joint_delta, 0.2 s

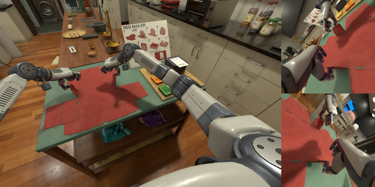R joints 66 23 -50 62 80 -60 -45, 728 -97 854, 25 11 -96, 41 89 21, 28, tips 16 18 106, 16 78 107, 6 43 74, -10 40 66, -21 39 60. L joints 68 28 -56 64 86 -57 -45, 726 119 853, 25 -11 -96, -42 88 -21, 27, tips 16 -19 106, 16 -78 107, 6 -43 74, -10 -40 66, -21 -39 60. Torso joints 575. Base. Camera 120 -33 1288, 64 -28 -72, -40 -91 0

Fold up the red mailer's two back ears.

R494482494487490513504502t505497500m500500500r500500500l500500500 L493482494490490513506504t503505501i500500500m500500500r500500499l500500500 T499 B500500500
